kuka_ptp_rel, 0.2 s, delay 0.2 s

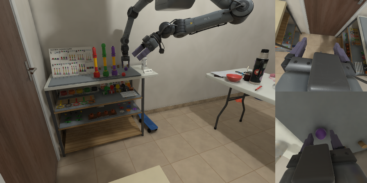R joints 44 61 -117 70 -19 -2 27, 256 -524 873, 0 1 -100, 97 -23 0, 58. L joints -47 43 -3 134 10 -38 36, 357 321 1162, 78 0 -62, 0 -100 0, 94. Torso joints 731. Base. Camera 587 1146 1326, -25 -88 -41, -96 27 0

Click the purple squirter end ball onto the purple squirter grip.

R: PTP_REL {A1 -0.48, A2 -0.96, A3 0.09, A4 -1.28, A5 0.01, A6 0.29, A7 0.19}
R: GRIP(18.1)
L: PTP_REL {A1 -0.07, A2 0.06, A3 0.09, A4 0.02, A5 -0.04, A6 0.01, A7 0.08}
